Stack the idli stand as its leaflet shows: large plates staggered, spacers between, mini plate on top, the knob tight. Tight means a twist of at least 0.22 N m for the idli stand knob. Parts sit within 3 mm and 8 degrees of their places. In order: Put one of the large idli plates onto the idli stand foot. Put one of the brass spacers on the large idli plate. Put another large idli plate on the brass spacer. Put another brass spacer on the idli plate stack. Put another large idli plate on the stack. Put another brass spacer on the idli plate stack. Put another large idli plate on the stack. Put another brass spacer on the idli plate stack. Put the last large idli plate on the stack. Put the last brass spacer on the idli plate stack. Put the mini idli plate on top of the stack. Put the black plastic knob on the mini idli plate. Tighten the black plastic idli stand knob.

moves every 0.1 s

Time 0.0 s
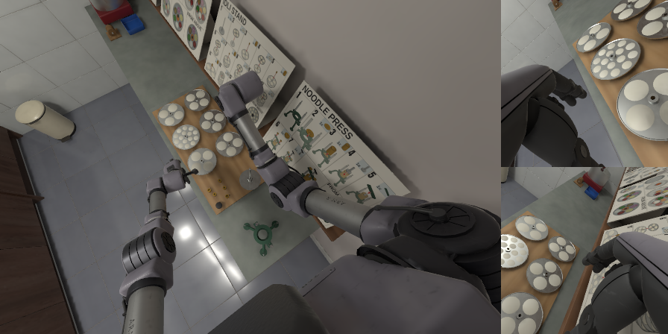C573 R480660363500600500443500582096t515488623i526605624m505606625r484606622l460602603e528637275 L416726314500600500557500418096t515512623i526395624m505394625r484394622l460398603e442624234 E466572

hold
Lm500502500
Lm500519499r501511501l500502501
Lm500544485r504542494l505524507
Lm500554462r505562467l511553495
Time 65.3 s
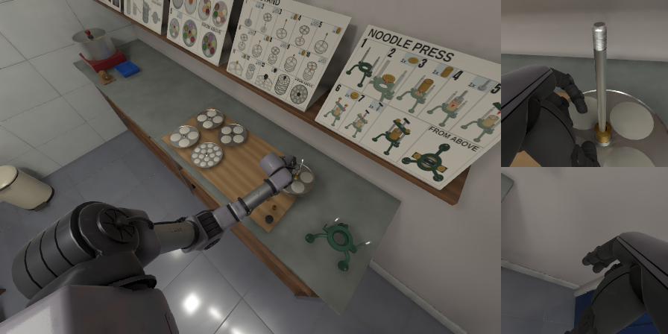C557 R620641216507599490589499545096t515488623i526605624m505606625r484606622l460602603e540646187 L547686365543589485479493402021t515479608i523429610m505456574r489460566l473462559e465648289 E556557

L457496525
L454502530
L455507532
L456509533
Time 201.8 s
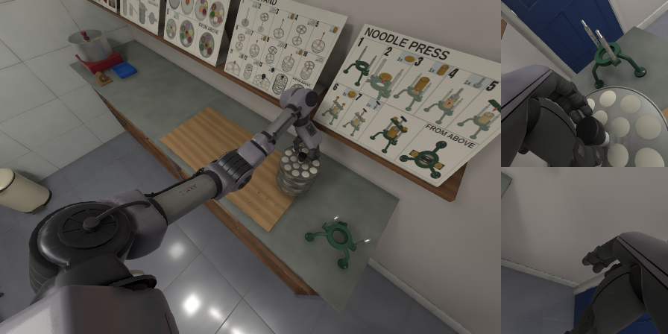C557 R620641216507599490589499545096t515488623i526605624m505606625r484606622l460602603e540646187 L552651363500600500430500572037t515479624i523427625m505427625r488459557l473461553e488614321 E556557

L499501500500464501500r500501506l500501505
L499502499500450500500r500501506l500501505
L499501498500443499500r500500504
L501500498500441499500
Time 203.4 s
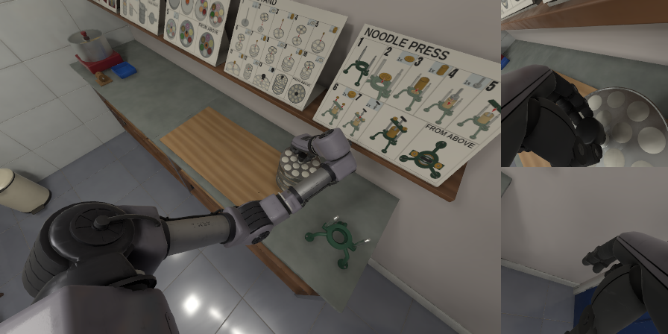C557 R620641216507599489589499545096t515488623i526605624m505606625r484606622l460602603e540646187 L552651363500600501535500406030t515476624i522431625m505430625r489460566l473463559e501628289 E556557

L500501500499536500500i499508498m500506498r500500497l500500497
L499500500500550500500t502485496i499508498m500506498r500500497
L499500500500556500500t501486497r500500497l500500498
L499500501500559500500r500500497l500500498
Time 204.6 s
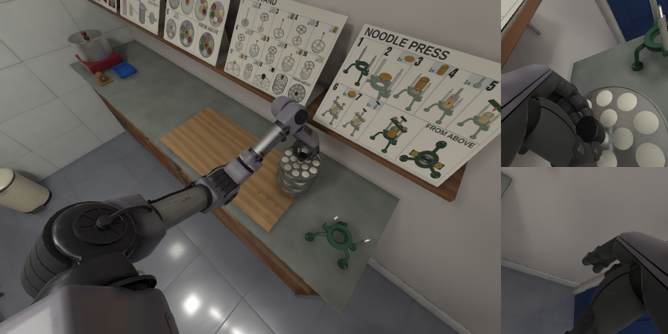C557 R620641216507599490589499545096t515488623i526605624m505606625r484606622l460602603e540646187 L552652363499600501403499525028t515475624i522431625m505431624r488458556l472461551e479626317 E556557

L500500500499545499500t499500500i500500499m500499500l500501501
L500500500499511500500t500501500i500500499
L499500500500476501500m500499500
L498502499500452501500t500501500i500499501m500498500
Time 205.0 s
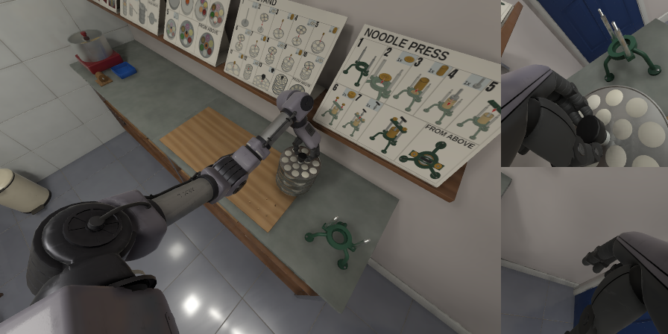C557 R620641216507599490589499545096t515488623i526605624m505606625r484606622l460602603e540646187 L552651363500600500420500559031t515476624i523429625m505430625r488458557l473462552e482621319 E556557

L500501498500444500500t500503500i500497500m500497500
L501500499500441499500m500497500
L501500499500441499500m500498500r500501500
L501500499500440500500t500502500m500500501r500501504l500500503
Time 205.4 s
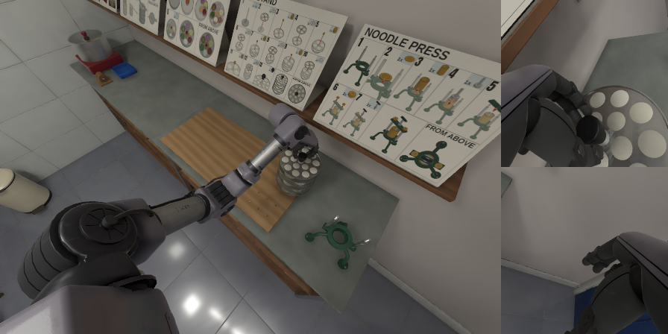C557 R620641216507599490589499545096t515488623i526605624m505606625r484606622l460602603e540646187 L551652363500600499403500474037t515479624i523426625m505426625r488459557l473462552e476636307 E556557

L501500499500442500500r500501505l500501505
L501500500501441500500r500501506l500501505
L501501500501440501500r500500505l500500504
L501500500500441502500m500499499
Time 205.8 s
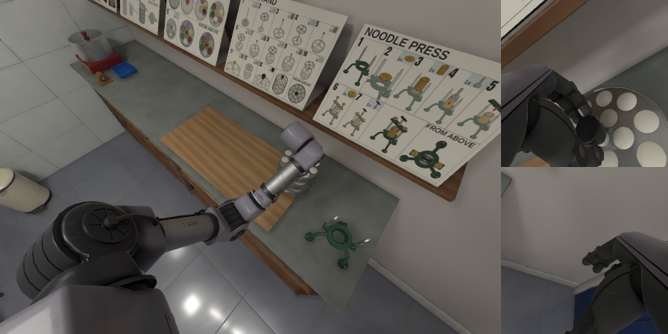C557 R620641216507599489589499545096t515488623i526605624m505606625r484606622l460602603e540646187 L551652363501600499453500412038t515480624i523426625m505427626r489460564l473463558e486638292 E556557

L502499500500441502500t500498500i500501500m500503499r500500502
L502499500501446501500t500495500i500504500m500505500l500500501
L501500499501452501500
L500500499501471501500i500504500m500502500
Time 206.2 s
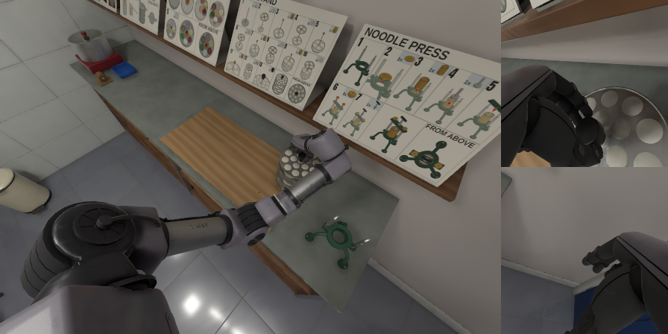C557 R620641216507599489589499545096t515488623i526605624m505606625r484606622l460602603e540646187 L552652363501600500527500404032t515477624i523429625m505431625r489460566l473462560e499630289 E556557

L500499500500488501500t501496499i500501500m500502499
Lt501488497i500504499m500506498r500500498l500500498
Lt502486497i500505499m500506498r500500497
L500500501500503500500i500505499m500506498r500500497l500500497
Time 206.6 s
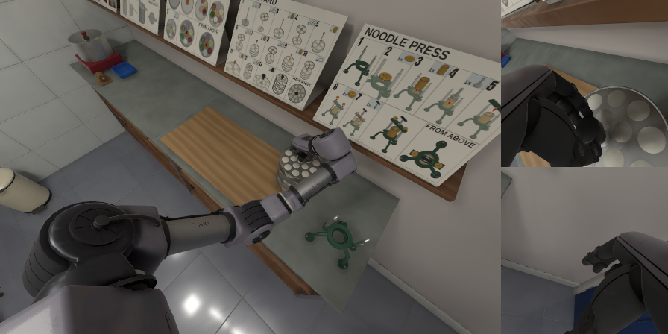C557 R620641216507599489589499545096t515488623i526605624m505606625r484606622l460602603e540646187 L552652363500600500537500407029t515475624i523431625m505432625r489460564l473462558e501628289 E556557

L500500501500516500500r500500497
L500500500500533500500t502489497r500500497l500500498
L500500500500547500500t501488497r500500497l500500498
L500500500500556500500t500491498i500503499m500504499r500499497l500500498
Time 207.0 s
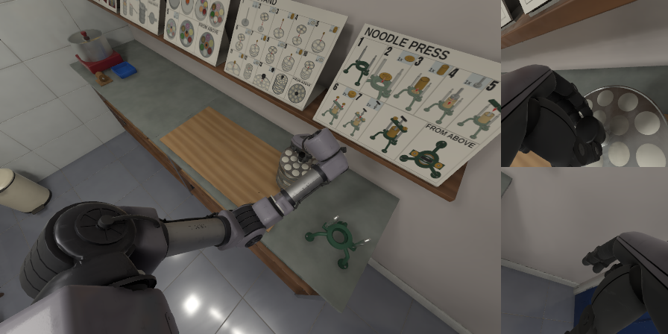C557 R620641216507599490589499545096t515488623i526605624m505606625r484606622l460602603e540646187 L552652363500600500507500400028t516475624i522431625m505432625r489460561l473462556e495634288 E556557

L500500501500558500500t500490498i500504499m500505499r500499497l500500498
L500500500500559499500t500489498i500505499l500499498
L500500500500560499500t500488497r500499498l500499498
L500500500500559499500l500499498
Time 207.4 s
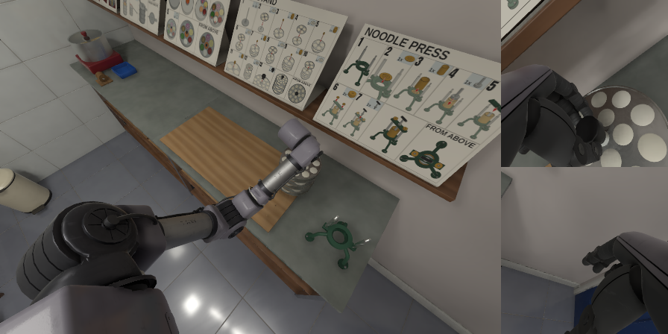C557 R620641216507599490589499545096t515488623i526605624m505606625r484606622l460602603e540646187 L552652363500600500425500433028t515475624i522431625m505432625r488459557l473462553e482639297 E556557

L500500500499560500500t500490497r500499499
L499500500499559500500t500491498i500504499r500499499l500499499
L500500500499559500500
L499500500499559500500t500493499i500503500m500504499
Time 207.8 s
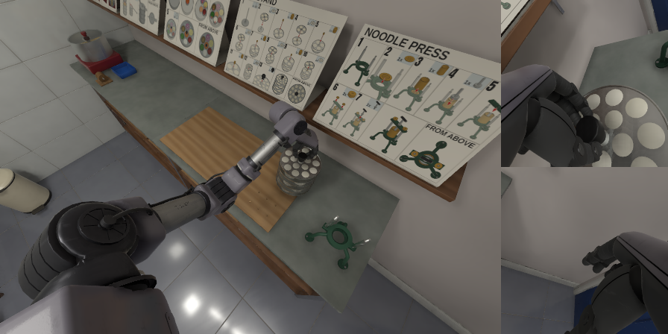C557 R620641216507599490589499545096t515488623i526605624m505606625r484606622l460602603e540646187 L552652363500600501400500500028t515475624i523430625m505432625r488457556l472461551e476631313 E556557

L499500501498553500500t500498500i500501500m500501500
L499500500499542500500t500501500i500499500m500499500r500501501l500501500
L499500499499510500500
L499501499500478500500m500499500
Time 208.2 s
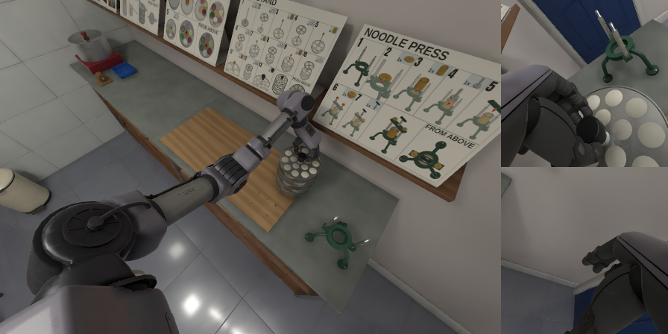C557 R620641216507599490589499545096t515488623i526605624m505606625r484606622l460602603e540646187 L552651363500600500419500559031t516477624i523429625m505431625r488458556l473461551e484619320 E556557

L499502499500455500500t500501500i500499500m500499500
L500501499500445500500t500502500i500497500m500498500
L501500499500440500500
L501500499500440500500i500499500
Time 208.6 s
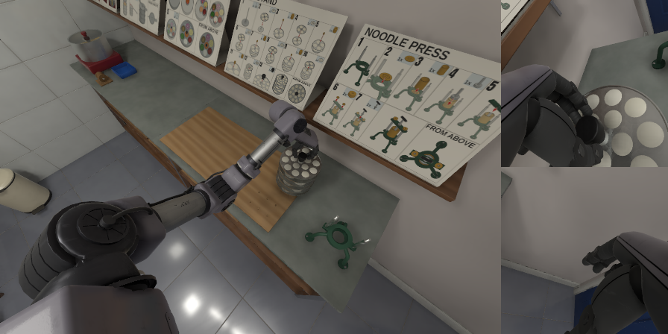C557 R620641216507599490589499545096t515488623i526605624m505606625r484606622l460602603e540646187 L551652363499600500400499492035t515478624i523427625m505429626r488458556l473461551e476633310 E556557

L501500499501441500500t500501500m500498500r500501504l500501504
L501500500501441500500t500501500r500501505l500501505
L501499500501441500500t500502500r500501506l500500506
L501500500501439501500r500501505l500500504
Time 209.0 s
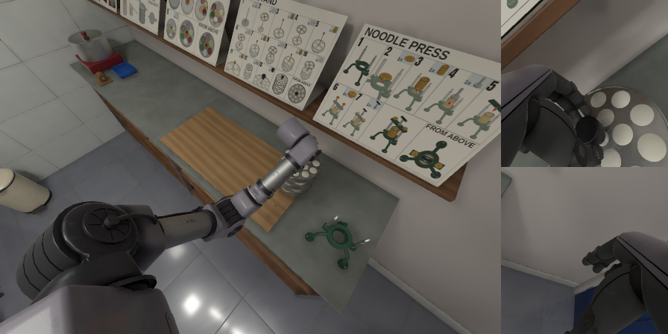C557 R620641216507599489589499545096t515488623i526605624m505606625r484606622l460602603e540646187 L552652363501600499439500421037t515479624i523427625m505427626r489459562l473462556e484639294 E556557

L501499500501440501500r500500504l500500503
L502499500501442501500t500499500m500502499r500500503
L501499500501448501500t500496500i500504500m500505499
L501499500501456501500m500504500
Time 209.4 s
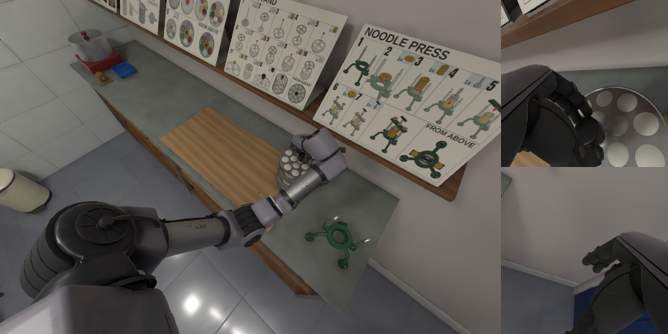C557 R620641216507599489589499545096t515488623i526605624m505606625r484606622l460602603e540646187 L552652363501600499505499400037t515479624i523427625m505428625r489460566l473462559e497632288 E556557

L500499500500473501500t500496500
L501499500500489501500t500495499m500501499
L500500500t501484496i500506499m500507497r500500497l500500498
Lt503474492i499511497m500512495
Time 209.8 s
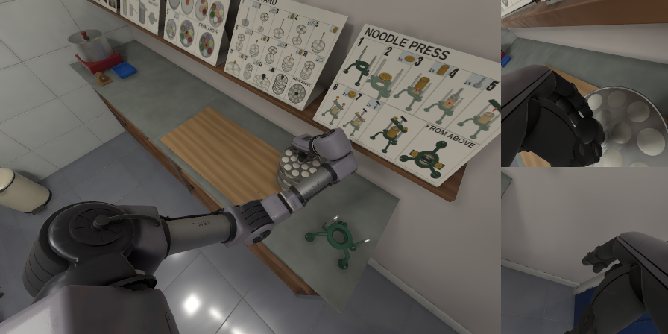C557 R620641216507599489589499545096t515488623i526605624m505606625r484606622l460602603e540646187 L552652363500600500538500407029t515475624i522431625m505431625r489460565l473462559e502627289 E556557

Lt503473491i499512496m500513495r500500497l500500497
L499500500500501500500t503472490i499514496m500514495r500500497
Lt503470489i499515496m500516495r500500497l500500498
L500500501t503469489i499516496r500500497l500500498
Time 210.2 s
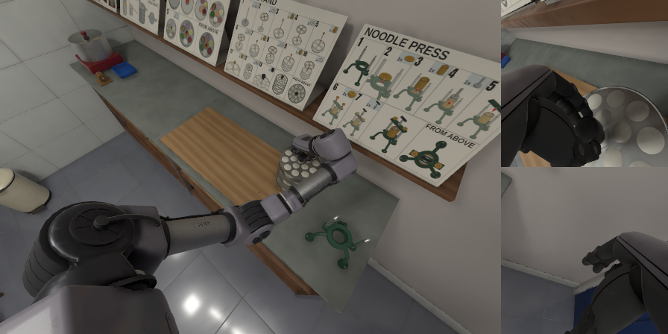C557 R620641216507599490589499545096t515488623i526605624m505606625r484606622l460602603e540646187 L552652363500600500537500407027t515473624i522432625m505432625r489460561l473462556e501628289 E556557

Lm500516494r500499497l500500498
L500500500500501500500t504469488l500499498
Lr500499497l500499498
L499502500
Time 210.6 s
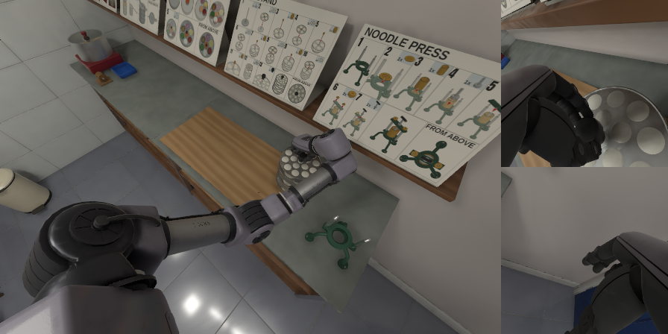C557 R620641216507599490589499545096t515488623i526605624m505606625r484606622l460602603e540646187 L552652363500600500536500407026t515474624i522432625m505432625r488459558l473462553e501628289 E556557

L499503499r500499498l500499498
L498505499500501500500
L498507499500502500500
L498507498500506500500
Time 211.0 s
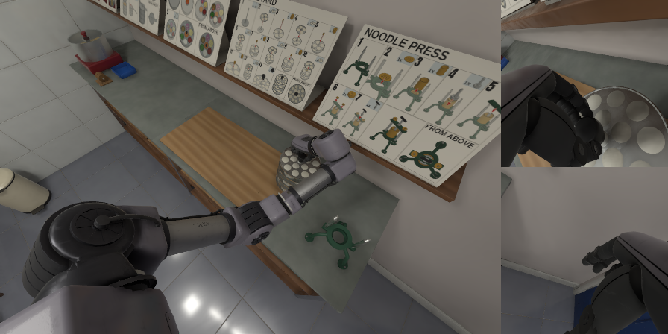C557 R620641216507599490589499545096t515488623i526605624m505606625r484606622l460602603e540646187 L552652363501600501535500406026t516474624i522432625m505433625r488458556l472460551e501628289 E556557

L498508498499511501500
L498508498499517501500
L498507498499521501500
L498507498500527500500
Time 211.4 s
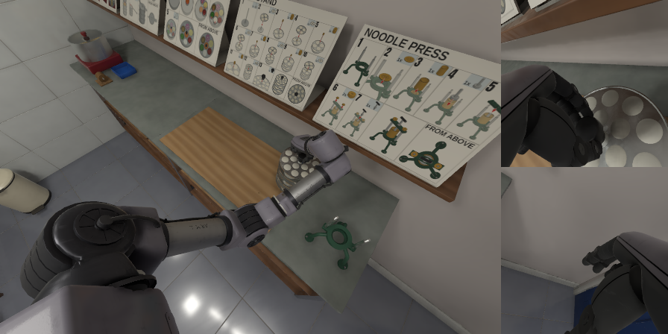C557 R620641216507599490589499545096t515488623i526605624m505606625r484606622l460602603e540646187 L552652363500600500519500402026t516474624i522432625m505433624r488458556l472460551e497632287 E556557

L498508498500532500500
L498508498499536500500
L498507499499536501500t501469488m500514495r500499500l500499500
L498507498500530501500
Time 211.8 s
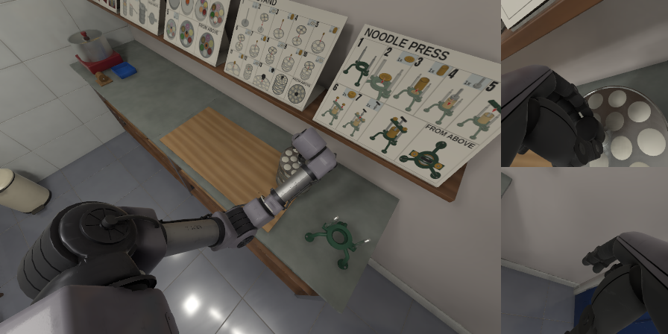C557 R620641216507599490589499545096t515488623i526605624m505606625r484606622l460602603e540646187 L552652363501600500470500405026t517474624i522432625m505433624r488457556l472460551e490637289 E556557

L498507498500526501500
L499507498499523500500
L499507498499522500500
L498507498499522500500t499469488i499516495
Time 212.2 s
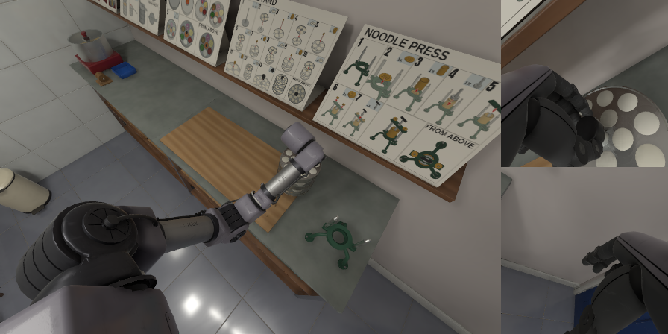C557 R620641216507599490589499545096t515488623i526605624m505606625r484606622l460602603e540646187 L552652363501600500440501420026t517473624i522432625m505433625r488457556l472460551e484639293 E556557

L498507498500522501500
L498507498500521501500
L499507499499522501500
L499507499499522500500
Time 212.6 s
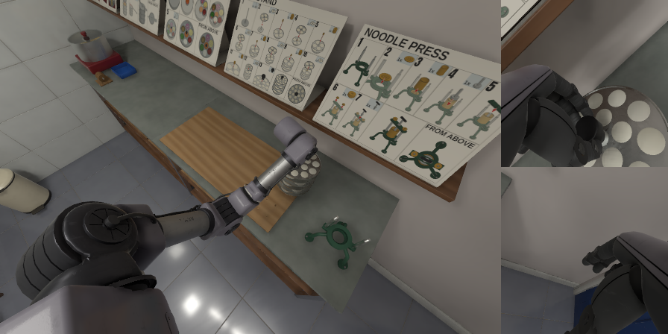C557 R620641216507599490589499545096t515488623i526605624m505606625r484606622l460602603e540646187 L552652363500600501419501441026t517473624i522432625m505433625r488457556l472460551e479639298 E556557

L498507498499521500500
L498507498499516500500
L499507499499512501500
L499507498499509501500
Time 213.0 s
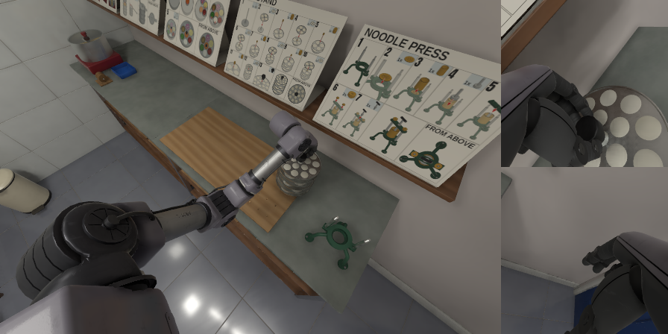C557 R620641216507599490589499545096t515488623i526605624m505606625r484606622l460602603e540646187 L552652363501600500408501460026t517473624i522431625m505433625r488457556l472460551e476638303 E556557

L499507498499508500500
L498507498499508500500t498470489
L498507498500508501500
L499507498500508501500
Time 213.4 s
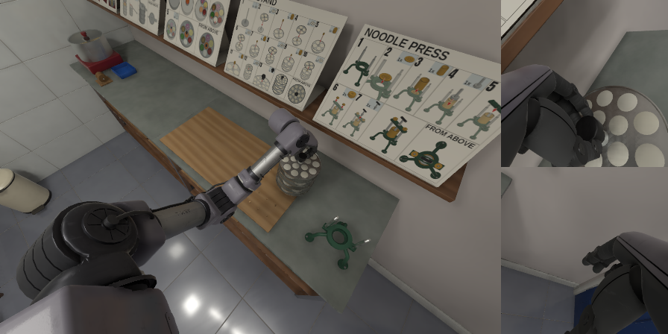C557 R620641216507599490589499545096t515488623i526605624m505606625r484606622l460602603e540646187 L552652363501600501405501469026t517473624i522431625m505433625r488457556l472460551e475637305 E556557

L499507498499508501500
L499507499499509500500
L499507498499509500500
L498507498499508501500
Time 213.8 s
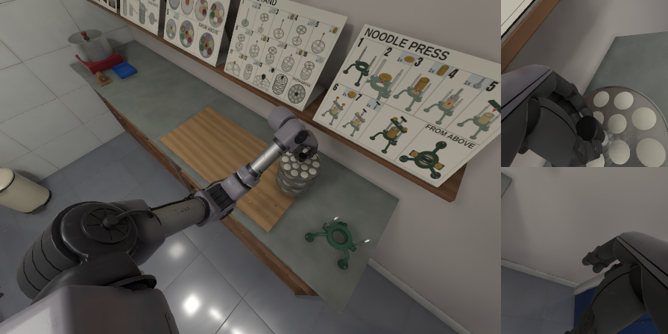C557 R620641216507599490589499545096t515488623i526605624m505606625r484606622l460602603e540646187 L552652363501600500402501479026t517473624i522431625m505433625r488457556l472460551e475636307 E556557

L499507498499508501500
L499507498500508501500
L498507498500508500500
L499507498499508500500
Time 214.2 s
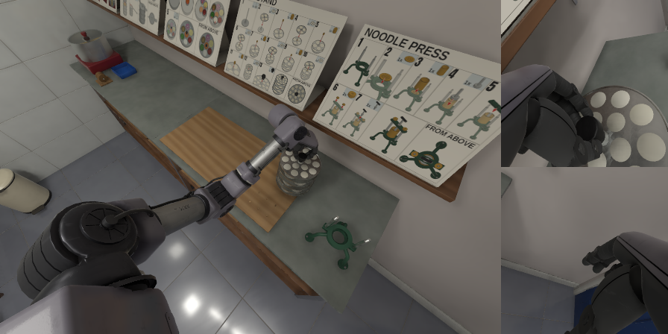C557 R620641216507599490589499545096t515488623i526605624m505606625r484606622l460602603e540646187 L552652363501600501401501489026t517473624i522431625m505433625r488457556l472460551e475635309 E556557

L499507498499508501500t497470488
L499507498499508501500
L499507498499509501500
L498507498500509500500
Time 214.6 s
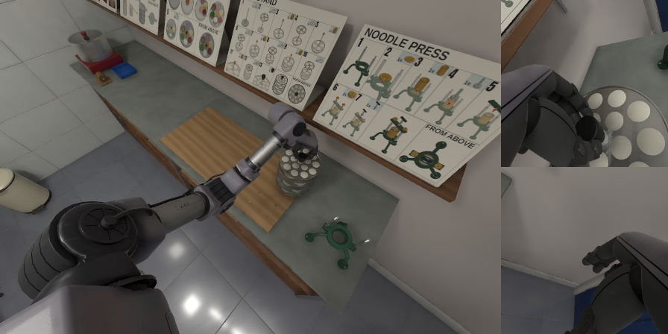C557 R620641216507599490589499545096t515488623i526605624m505606625r484606622l460602603e540646187 L552652363500600500400500497026t516473624i522432625m505433625r488457556l472460551e475633311 E556557

L498507498500508500500
L499507498499508501500
L499507498499508501500
L499507498499509501500
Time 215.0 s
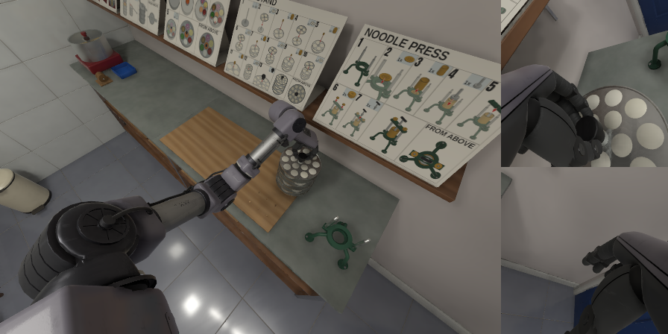C557 R620641216507599490589499545096t515488623i526605624m505606625r484606622l460602603e540646187 L552652363500600500400500507026t516473624i522432625m505433625r488457556l472460551e475632312 E556557

L499501499500500500500
hold
Lt496470489
hold
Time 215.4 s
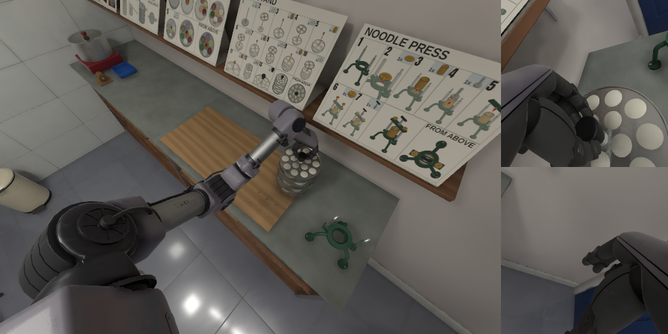C557 R620641216507599490589499545096t515488623i526605624m505606625r484606622l460602603e540646187 L551652363501600500400501507026t515473623i522432625m505432625r488457556l472460551e475632313 E556557

hold
Lt498473491i499515496m500513496
L500501499499501501500t499487496i500507498m500506498
L500500499499500501500t500500499i500499500m500501500
L501500500t500501500m500499500
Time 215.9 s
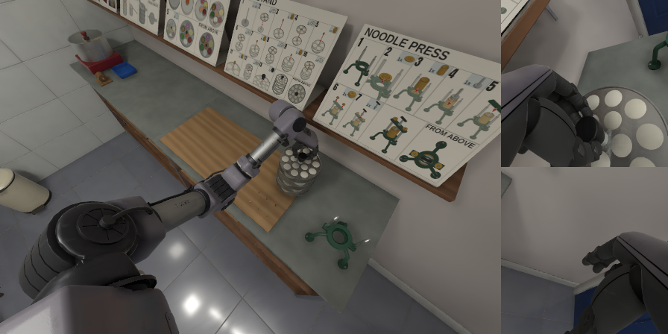C557 R620641216507599490589499545096t515488623i526605624m505606625r484606622l460602603e540646187 L551652363500600500400500506029t516475623i523430625m505431625r488457556l472460551e475632313 E556557

L500500499500500500500
L500499499500499500500t499501500i500499500m500499500
L500497500500496500500t499501500i500498500m500498500
L499494500500494500500t500507500i501494500m500494500r500501502l500501502
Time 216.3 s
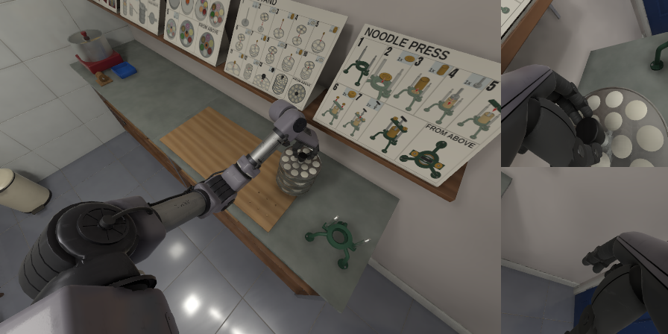C557 R620641216507599490589499545096t515488623i526605624m505606625r484606622l460602603e540646187 L552651363500600500400500504032t515476624i523429625m505429625r488457556l472460551e476632312 E556557

L493491502500488500500t500509500i501491500m500491499r500501505l501502505
L486489504500483500500t500509500i501491500m500492499r500501505l501502506
L474491508500481500500i500496500m500495500r500501505l500501505
L464494511500483500500r500501505l500501503
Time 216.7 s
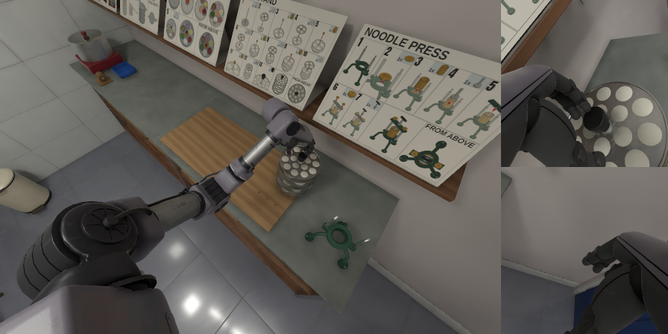C557 R620641216507599490589499545096t515488623i526605624m505606625r484606622l460602603e540646187 L546647364500600500401500484051t515486624i524419625m505420625r488458561l473462557e470634312 E556557

L457499513500484501500r500501504
L455501513500486501500r500501503l500500501
L455502513500487500500l500500501
L454502513500487500500
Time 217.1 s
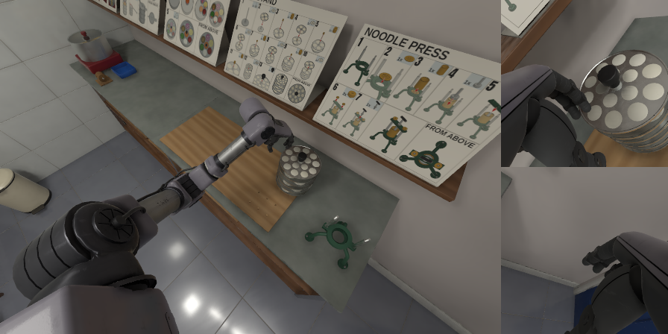C557 R620641216507599490589499545096t515488623i526605624m505606625r484606622l460602603e540646187 L528647370500600500407500463052t515487624i524420625m505419625r489460566l473462559e449636317 E556557

L456503513500487500500
L461502512499488500500
L471501508499492500500
L482501505500495500500
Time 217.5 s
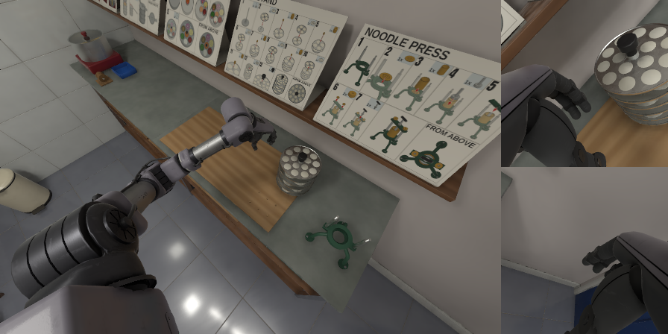C557 R620641216507599490589499545096t515488623i526605624m505606625r484606622l460602603e540646187 L512648374500600500414500448052t515487624i524420625m505419625r489460566l473462560e427629322 E556557

L491501502
L497501501500499500500
hold
hold
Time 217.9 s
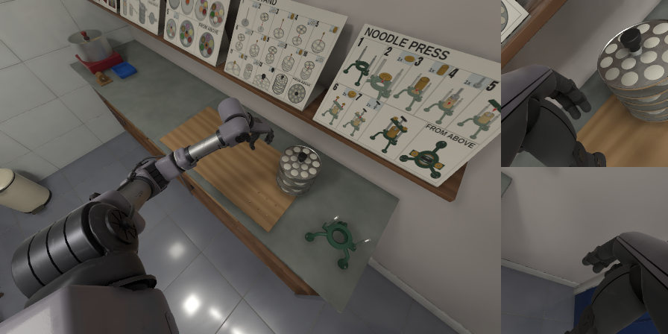C557 R620641216507599490589499545096t515488623i526605624m505606625r484606622l460602603e540646187 L510648375500600500415500447052t515487624i524420625m505419625r489460566l473462560e423627323 E556557

hold
hold
hold
hold
